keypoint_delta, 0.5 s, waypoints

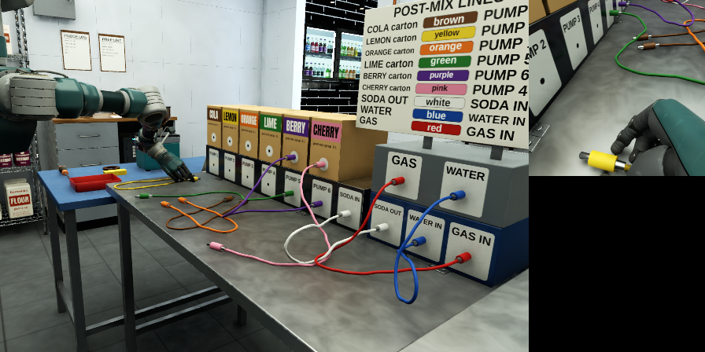R -285 361 1467, 54 77 34, 54 -1 -84, 13, tips 16 28 124, 15 67 125, 6 44 74, -10 41 66, -22 39 60. Base. Camera 1195, 1 23 97, 100 -3 0

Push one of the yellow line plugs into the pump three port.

R501503500507501489493501511t501526492i503476491m500500494r500500495l501501495 B500500500
